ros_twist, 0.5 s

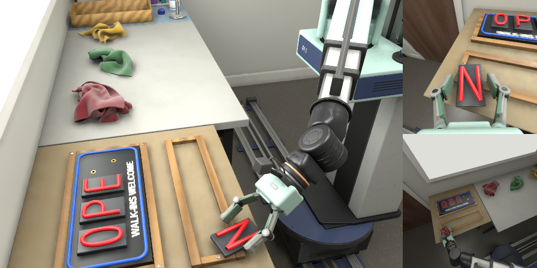R 559 544 833, 79 24 -56, 29 -96 -1, 70. Camera 718 991 1398, -16 -80 -58, -98 21 -1

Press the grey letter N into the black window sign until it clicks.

twist: {linear: {x: 0.000, y: 0.000, z: -0.002}, angular: {x: 0.00, y: -0.02, z: 0.00}}
gripper: {position: 0.042}
